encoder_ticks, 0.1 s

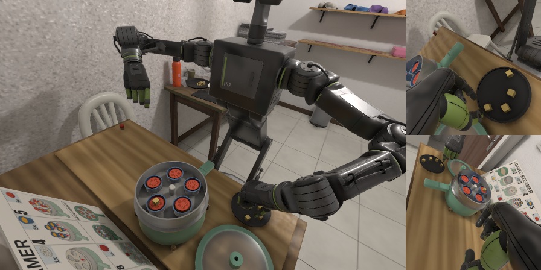R joints 91 66 -75 118 103 -67 -8, 414 -190 1067, 0 0 -100, 50 87 0, 27, tips 16 18 107, 16 76 108, 6 43 74, -10 40 66, -21 39 59. L joints 70 62 -79 93 117 -75 -83, 416 262 899, 1 -1 -100, 28 96 0, 9, tips 14 -29 125, 15 -64 126, 6 -43 74, -10 -40 66, -21 -39 60. Torso joints 425. Base. Camera 772 302 1378, -67 -45 -59, -60 80 8
3078,2803,1199,3391,3217,1285,1957,27,16,18,107,16,76,108,6,43,74,-10,40,66,-21,39,59,2846,2758,1144,3111,3384,1190,1103,9,14,-29,125,15,-64,126,6,-43,74,-10,-40,66,-21,-39,60,425,0,0,2048

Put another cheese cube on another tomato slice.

3078,2803,1199,3391,3217,1285,1957,27,17,18,107,16,76,107,6,43,73,-10,40,65,-21,40,60,2838,2744,1142,3094,3382,1175,1067,9,15,-29,125,15,-64,126,7,-43,74,-10,-40,65,-22,-39,59,425,0,0,2048
